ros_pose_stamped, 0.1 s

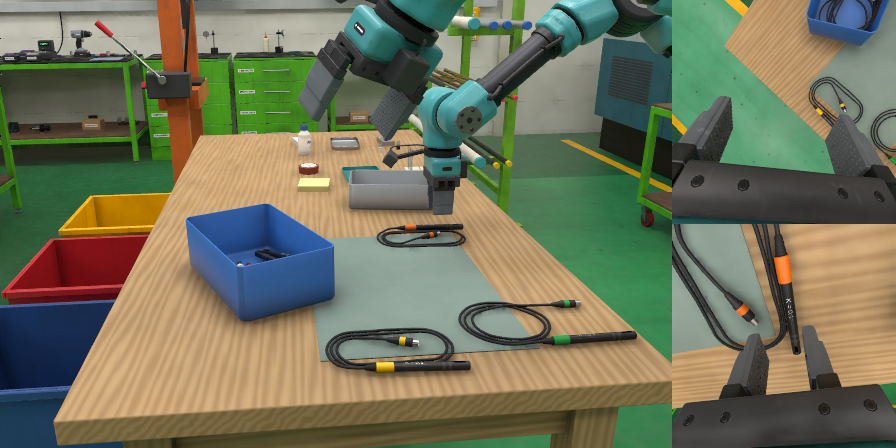R 709 -306 57, -1 0 -100, 9 -100 0, 36. L 884 223 331, 51 -18 -84, -73 -60 -31, 94. Camera 883 912 445, 3 -94 -33, -100 -2 -1
right_pose: {position: {x: 0.7088, y: -0.3061, z: 0.0569}, orientation: {x: 0.999, y: 0.047, z: -0.006, w: 0.002}}
right_gripper: {position: 0.0361}
left_pose: {position: {x: 0.8845, y: 0.2226, z: 0.3307}, orientation: {x: -0.850, y: 0.445, z: -0.279, w: 0.038}}
left_gripper: {position: 0.0940}

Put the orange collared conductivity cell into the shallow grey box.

right_pose: {position: {x: 0.7235, y: -0.3033, z: 0.0672}, orientation: {x: 0.994, y: 0.110, z: -0.006, w: 0.000}}
left_pose: {position: {x: 0.8845, y: 0.2226, z: 0.3305}, orientation: {x: -0.850, y: 0.445, z: -0.279, w: 0.038}}
